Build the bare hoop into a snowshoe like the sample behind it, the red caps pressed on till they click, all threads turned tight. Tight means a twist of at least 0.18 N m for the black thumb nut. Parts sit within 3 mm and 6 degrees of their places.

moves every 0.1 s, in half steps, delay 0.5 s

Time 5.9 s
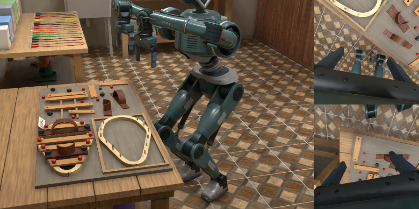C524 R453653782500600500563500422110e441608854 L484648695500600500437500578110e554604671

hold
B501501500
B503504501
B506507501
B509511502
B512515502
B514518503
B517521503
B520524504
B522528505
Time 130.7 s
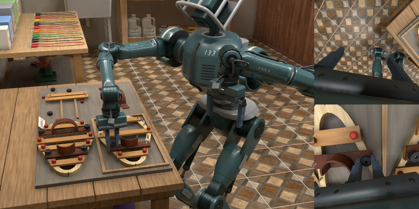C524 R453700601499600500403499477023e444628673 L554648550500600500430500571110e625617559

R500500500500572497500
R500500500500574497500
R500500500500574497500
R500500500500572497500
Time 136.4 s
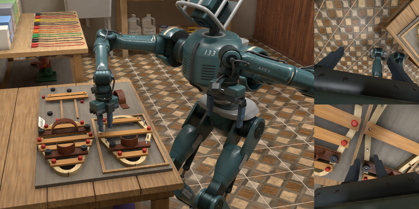C524 R442688619500600500564500577034e438617694 L554648550500600500430500571110e625617559

R429498604501472501500
R429500604501472501500
R428500605501470501500
R429500606500470500500
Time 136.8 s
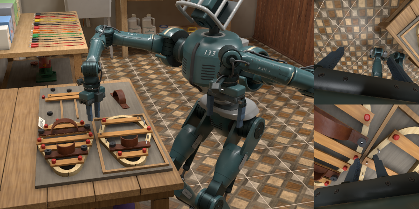C524 R427688642500600499549501587034e436618717 L554648550500600500430500571110e625617559

R430500605501472499500
R431500602501472501500
R429500604501472501500e519506539
R430498605501472501500e515506532
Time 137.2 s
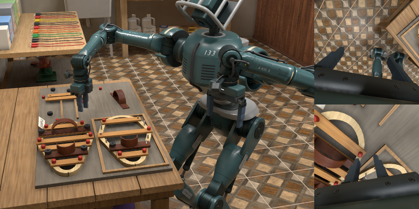C524 R412688664500600500529500596034e440622735 L554648550500600500430500571110e625617559

R431498602501474501500e512506522
R430502605501476501500e506504513
R431506602500476500500
R432510601500476500500
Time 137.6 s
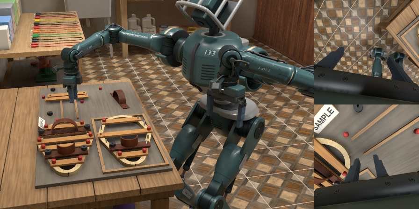C524 R398688687500600500508500600034e444625746 L554648550500600500430500571110e625617559

R438520590501480501500
R451530571501484501500
R469536544501490501500
R485534519501494501500
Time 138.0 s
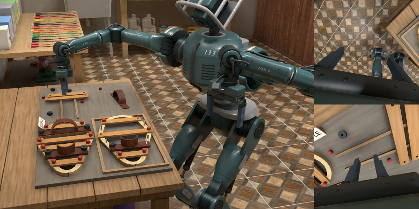C524 R383688710500600500490500599034e446626749 L554648550500600500430500571110e625617559

R494522505
hold
hold
hold
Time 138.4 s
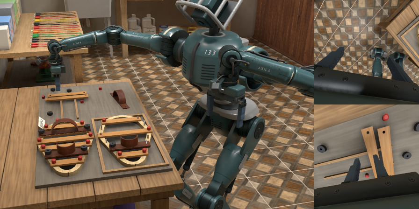C524 R371693728501600500476500597034e443628744 L554648550500600500430500571110e625617559

R500500500500500500506
hold
hold
hold
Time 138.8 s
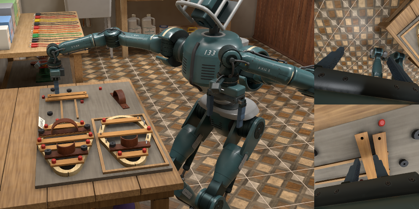C524 R370697730500600500475500597034e442629743 L554648550500600500430500571110e625617559

R500502500500500500496
R500512500
R499524501
R499530501
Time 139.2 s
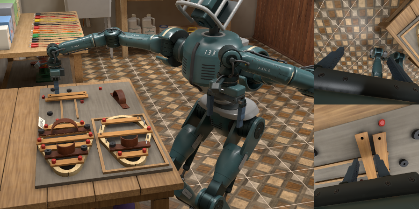C524 R370697730500600500475500597040e442629743 L554648550500600500430500571110e625617559

R500528500
R501516501
R500506500
hold
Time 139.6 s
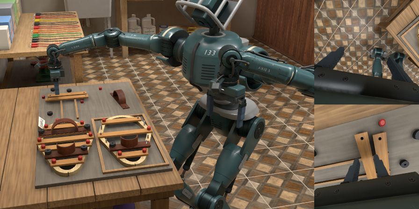C524 R370699730500600500475500597036e442629743 L554648550500600500430500571110e625617559

hold
R500504500
R501508499500502500500
R501512499
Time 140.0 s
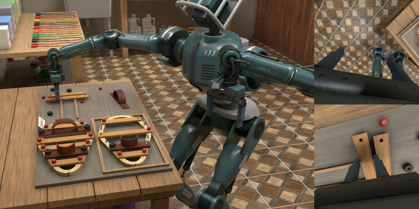C524 R370703730500600500475500597036e442631742 L554648550500600500430500571110e625617559

R500512500
R499510501
R499514501
R500516500
hold
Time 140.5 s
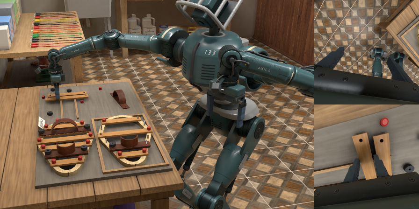C524 R370704730500600500475500597036e442631742 L554648550500600500430500571110e625617559

hold
R501500501
R501490501
R499488501
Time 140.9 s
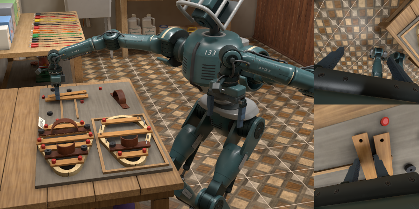C524 R370705730499600501476499597036e441632741 L554648550500600500430500571110e625617559

R500492500
hold
hold
R501504501500498500500
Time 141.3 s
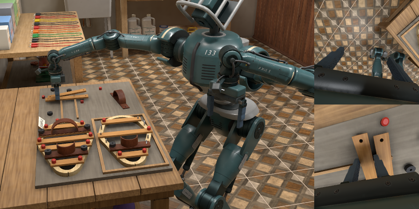C524 R370704730500600501475499597036e442631742 L554648550500600500430500571110e625617559

R501508501
R500512500
R500512500
R500510500
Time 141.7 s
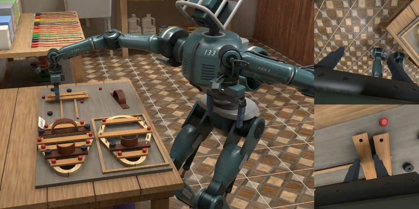C524 R370703730500600500475500597036e442631742 L554648550500600500430500571110e625617559

R500514500
hold
R500516500
hold
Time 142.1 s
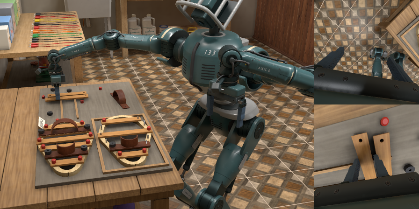C524 R370705730500600500475500597036e442631742 L554648550500600500430500571110e625617559

hold
R500502500
R499490499
R499488499
hold
R500498500
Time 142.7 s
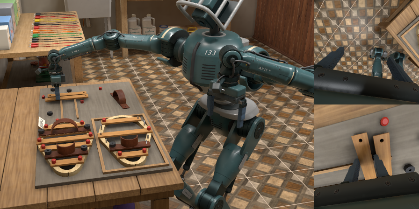C524 R370705730500600501475499597036e441632741 L554648550500600500430500571110e625617559

hold
R500500500
R501504499500502500500
R501510499
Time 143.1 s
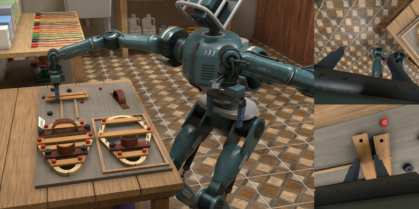C524 R370703730500600500474500597036e442631742 L554648550500600500430500571110e625617559

R500512500
R500512500
R500510500
R500514500
R500516500
